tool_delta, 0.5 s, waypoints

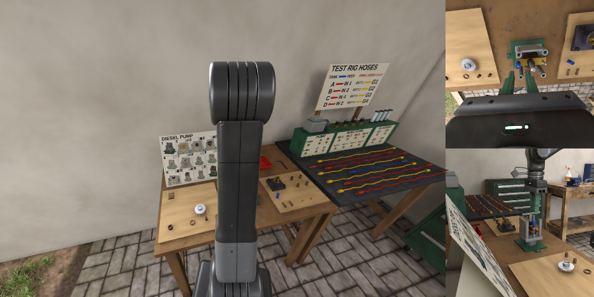R 90 519 551, 1 100 0, 97 0 25, 22. Base. Camera 700, 0 55 84, 100 0 0

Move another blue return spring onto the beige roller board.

R501496555501500500500 B500500500
